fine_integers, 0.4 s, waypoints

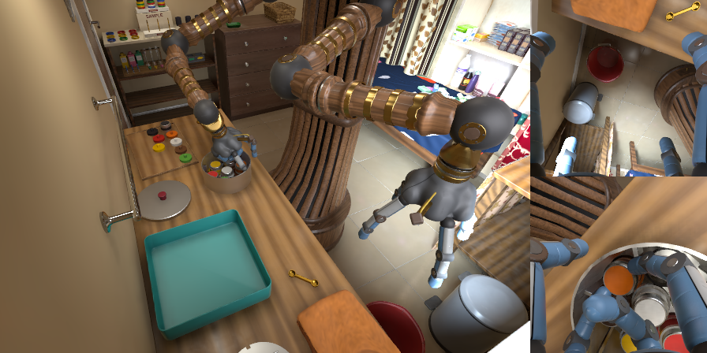R 496 11 57, -37 12 -92, 87 -29 -39, 19, tips 0 -64 179, 30 0 179, 0 -26 113, -30 1 179. L 557 675 283, 0 0 -100, 70 -71 0, 195, tips 0 110 179, 110 0 179, 0 -110 179, -110 0 179. Base. Camera 1065 709 798, -53 -52 -67, -71 71 1
49629,1082,5690,-22675,-16376,3397,1901,0,-6438,17918,2973,-23,17864,0,-2577,11310,-2968,84,17861,55655,67534,28266,-29034,-11943,66,19540,0,10970,17886,10979,0,17880,-1,-10980,17880,-10984,0,17878,0,0,0

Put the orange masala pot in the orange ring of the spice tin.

49654,982,4739,-22701,-16389,3344,1907,0,-6446,17919,2228,-20,17537,0,-2566,11312,-2219,54,17534,55645,67554,28267,-29028,-11941,60,19540,0,10970,17886,10980,0,17880,0,-10981,17880,-10984,0,17878,-1,0,0
